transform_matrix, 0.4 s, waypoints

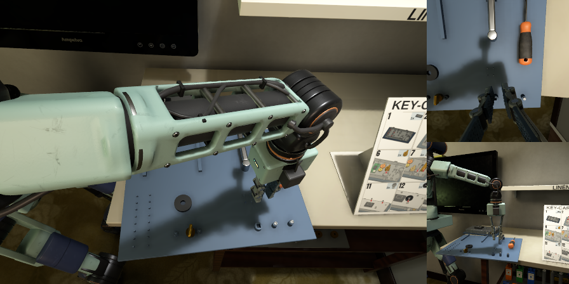R 593 27 101, 0 1 -100, 87 49 1, 18. Base. Camera 506 -229 613, -7 59 -81, 99 16 3
matrix: -0.491 0.871 0.000 0.593 0.871 0.491 0.012 0.027 0.011 0.006 -1.000 0.101; gripper: 0.018
base: 0.000 0.000 0.000

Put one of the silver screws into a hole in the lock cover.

matrix: -0.719 0.695 0.015 0.639 0.696 0.718 0.009 -0.011 -0.004 0.017 -1.000 0.088
